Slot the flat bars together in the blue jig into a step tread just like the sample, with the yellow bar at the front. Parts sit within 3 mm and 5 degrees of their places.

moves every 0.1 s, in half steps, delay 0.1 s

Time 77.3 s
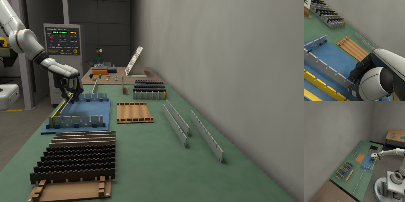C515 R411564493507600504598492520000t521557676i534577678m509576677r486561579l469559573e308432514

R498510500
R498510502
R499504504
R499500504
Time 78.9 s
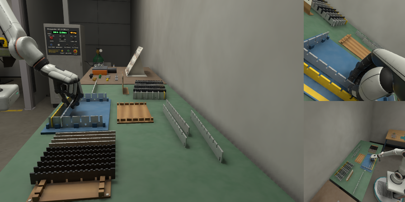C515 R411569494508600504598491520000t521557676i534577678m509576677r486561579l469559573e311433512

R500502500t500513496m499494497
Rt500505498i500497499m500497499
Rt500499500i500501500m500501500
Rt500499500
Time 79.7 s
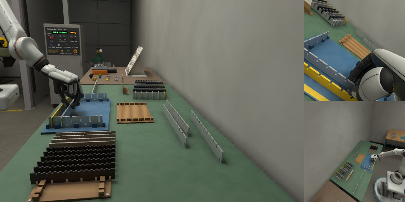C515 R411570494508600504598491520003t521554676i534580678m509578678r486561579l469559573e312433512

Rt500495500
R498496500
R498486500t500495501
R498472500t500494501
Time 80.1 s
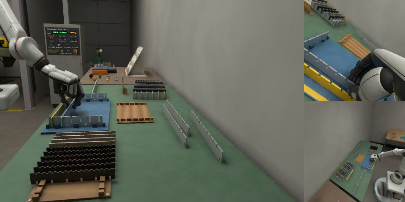C515 R411570494508600504598491520007t522553675i534583678m509582678r486561579l469559573e312433512

R506456499t500496501
R519450495500500498500t500500501m500501500r500499502l500499502
R547460488501502494500r501497509l499499505
R574478481503502491500t500502500m500501500r500499507l501496506
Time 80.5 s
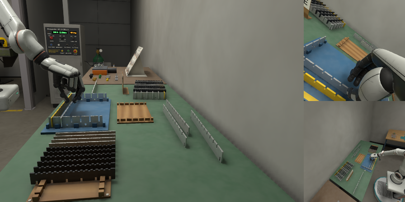C515 R413562493509600503598490520013t521548676i534583678m509582678r486561580l469559573e307432515

R591492478502502489500r500499504l501498507
R603498474502502487500m500501500r499500503l501500504
R603502474501502486500l500501504
R607502471501502486500r500500503
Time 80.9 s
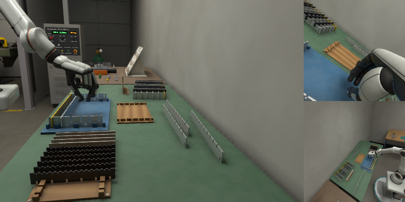C515 R432559489515599505597484519012t521550676i534583678m509583678r486558587l469556581e319435509

R605502471501502484500r500500503l501500502
R605500473501502484500r500500503l501499501
R603500474501504484500l501499501
R605500473501504484500r500499502
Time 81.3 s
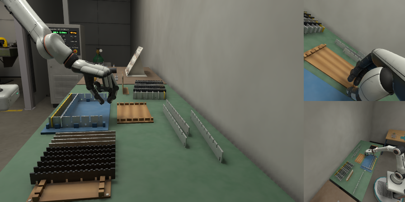C515 R455560483524597506595476518012t521550676i534583678m509583678r486558591l469556584e335443502

R603502474501502484500
R605500473501502482500
R603500474501504482500
R605500473501504484500
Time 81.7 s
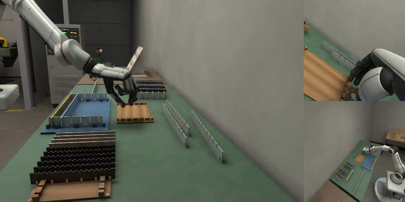C515 R478561477532594508593467516012t521550676i534583678m509584678r486557593l470556584e348454497

R605502473501504484500
R603500474499504482500
R601500474499504482500
R597502475501504484500
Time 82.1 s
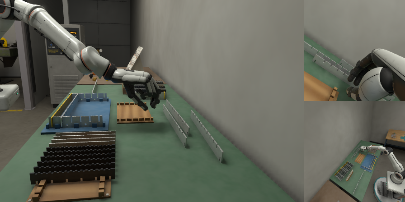C515 R501562471541591508590458514012t521550676i534583678m509584678r486557593l470556584e361470493

R583506477501502486500
R566508482500502486500
R543510488
R521510494
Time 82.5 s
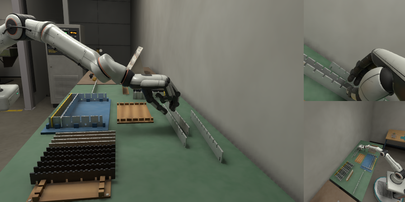C515 R520564466548588508587452513012t521550676i534583678m509584678r486557593l470556584e371490489

R508504499499502494500
hold
hold
hold
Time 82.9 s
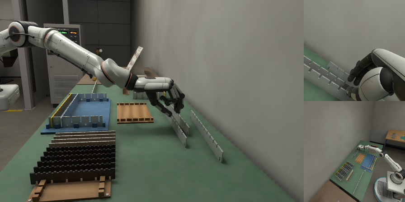C515 R523566466550586508585449513012t521550676i534583678m509584678r486557593l470556584e372494489

hold
hold
R498496500
R498494498
hold
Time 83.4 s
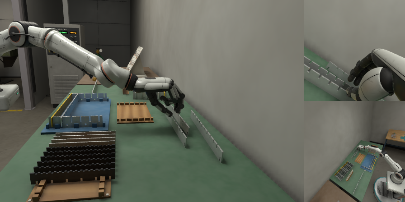C515 R523565465551586507585449512012t521550676i534583678m509584678r486557593l470556584e372494489

R496496501
hold
hold
R496508503
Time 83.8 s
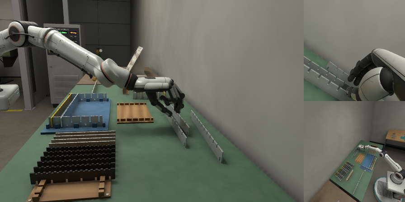C515 R523565465551586507585449512012t521550676i534583678m509584678r486557593l470556584e372494489

R494524503
R494530503
R496520503
R498510502
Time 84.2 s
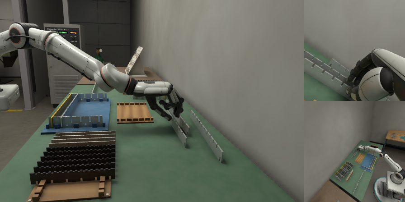C515 R522570465550586507585449512012t521550676i534583678m509584678r486557593l470556584e373496489

R498508500
R496510501
R496512501
R498512502
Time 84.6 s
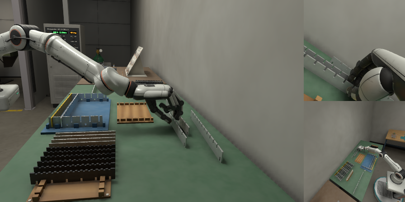C515 R522573465551586507585449512012t521550676i534583678m509584678r486557593l470556584e373498489

R498510502
R490504500t500504500i500495500m500495500
R479500498
R479496498t500504500i500494500m500495500
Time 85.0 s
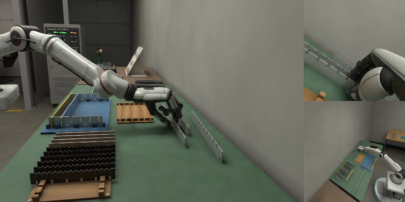C515 R521575465551586507585449512008t522552676i534581678m509581678r486557593l470556584e373498489

Rt500504500i500494500m500495500
Rt500499500m500495500
Rt500501499i499499499m500500499
Rt501509497i499497498m500499498r500500498l500500499
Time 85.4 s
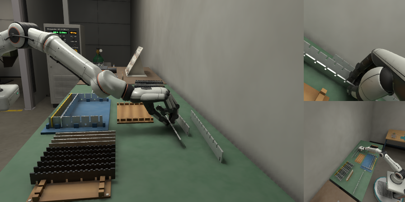C515 R520575465551586507585449512002t521552677i534575679m509575678r486557593l470556584e372496488

Rt502517494i498495497m499496497r500500496l501500496
Rt502518494i498493497m499493497r500500496l501501496
Ri498492497r500500496l501501496
Rr500500496l501501496
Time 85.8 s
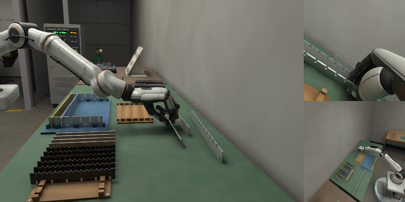C515 R520575465551586507585449512000t521556676i533576678m509576677r486557589l470556580e372496488

Rr500501496
R496494501r500501496l500501497
R496482501r500501496l500501497
R494468501
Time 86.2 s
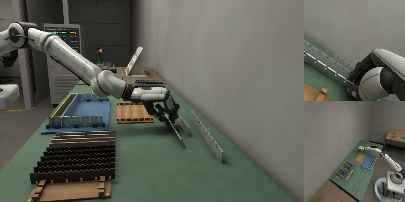C515 R520575465551586507585449512000t521556676i534576678m509576677r486558584l470557576e372495488

R483456505r499501497l500501497
R466452512501500504500
R438456519499500508500r499502498l500501498
R415466527498500513500
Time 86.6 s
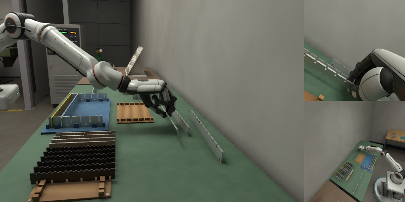C515 R515567467550587507586450512000t521556676i534576678m509576677r486559581l469559573e369487489

R402478530499500514500
R400484532499498516500t501515495r500502499
R398486532499498518500
R396486535499498518500
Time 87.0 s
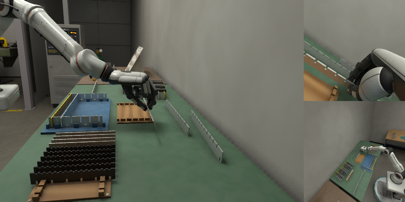C515 R494562472542591506590458512000t521556676i534575678m509576677r486561580l469559572e359466494

R394486535499498516500
R398488532499498516500
R398486532499498518500
R396486533499498518500
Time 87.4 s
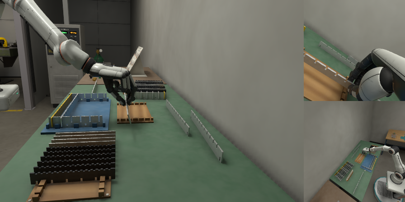C515 R472560479533594504594467513000t521556676i534575678m509576677r486561580l469559572e345451499

R398486532499498518500
R396488533499498518500
R398488532499498516500
R398488532499498516500
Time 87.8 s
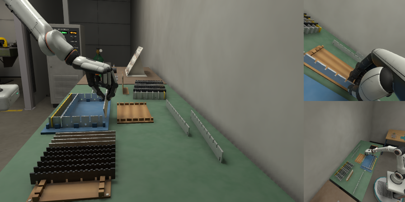C515 R450557486522597503596477513000t521556676i534575678m509576677r486561580l469559572e330440506

R398488532499498518500
R406492531501498518500m499492496
R421498524500498514500
R436504519500500512500
